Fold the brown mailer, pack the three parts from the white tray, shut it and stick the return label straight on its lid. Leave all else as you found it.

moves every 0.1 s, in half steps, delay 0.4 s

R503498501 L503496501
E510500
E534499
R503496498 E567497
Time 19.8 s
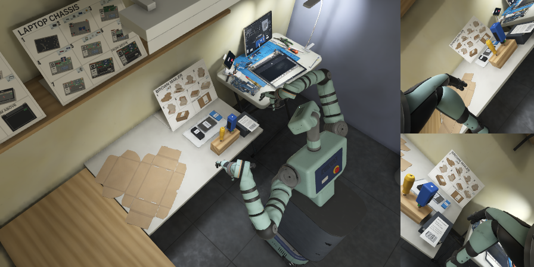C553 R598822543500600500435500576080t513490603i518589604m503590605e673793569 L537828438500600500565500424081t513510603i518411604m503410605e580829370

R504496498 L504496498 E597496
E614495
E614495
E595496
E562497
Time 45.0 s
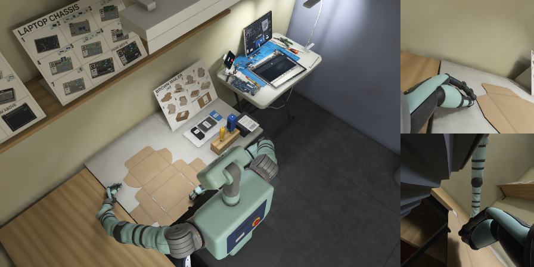C553 R497889429450581470431441458000t510538601i519540604m503543606e593839485 L395892449560537571576500435000t511459604i522457604m503458606e425830364

Lt499499500i498502500m500501500
R501498499i500499500 L503496497t500497499i498502500
Lt501500500i499500501
Li499499501
hold
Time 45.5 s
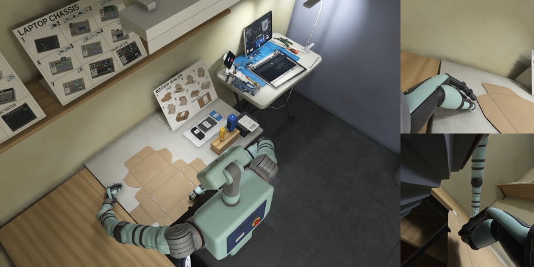C553 R497889429450581469431441458000t510538601i519540604m503543606e593839485 L395892449560537571576500435000t509467606i521458604m503457606e426831364

Rm500498499 Lt500499499i499500500
Lt501499499
Lt503479491i498513495m501507496
Lt504475488i498516493m501509495
Lm501508495
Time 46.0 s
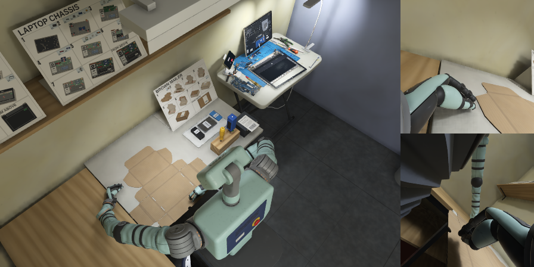C553 R497889429450581469431441458000t510538601i519539605m503542606e593839485 L395892449560537571576500435000t510467606i519458605m503457606e425831364

Lt503489496i502506497m502504498
Lt503493497i502503498m502503498
Lt502496498i501501499m501502499
Lt501498499i501500500m500502499
R501498499 Lt501500500i500499501m500501500
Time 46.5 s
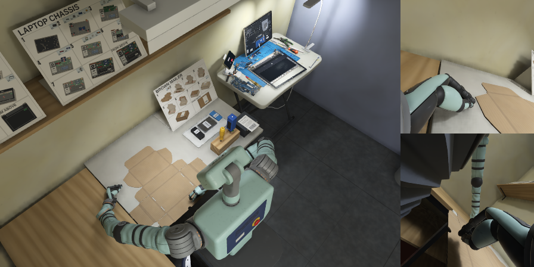C553 R497889429450581469431441458000t510538601i519539605m503542606e593839485 L395892449560537571576500435000t509461603i516462604m501459605e425830364

R501506499
R503518497
R503520497 Lt500502500i499499500
R503514497
R501510499 Lt501499500i500500499m501502499
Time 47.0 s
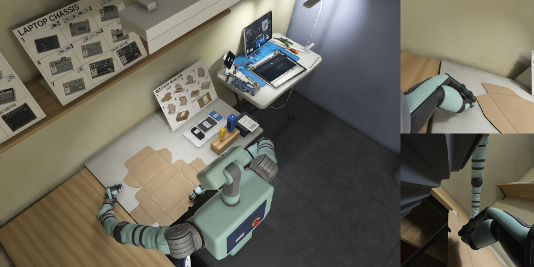C553 R497890429450581469431441458000t510538601i519539605m503542606e593839485 L395892449560537571576500435000t510463604i520459605m502457606e425831364

R501506499 Lt501497500i500501500
R501508499t501502500i499495498m501496498
R501512499t502503500i499494498m501495498
R501514499 Lt500500499i499501499m500501499
R501514499 Lt500502500i500499500
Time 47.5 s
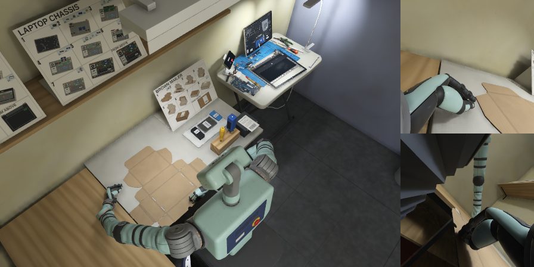C553 R497894429449581469431441459000t510538601i519539605m503543606e592841483 L395892449560537571576500435000t510464604i519459605m503458606e425831364

R501510499i498501500m500496498 Lt500501500i500499500
Rt502504499i498501500 Lt501498500i500499500
Rt503506499i498499500m501496498
Rm501496498
Rt502500501i501502501m501498499 Lt501499500i500498501
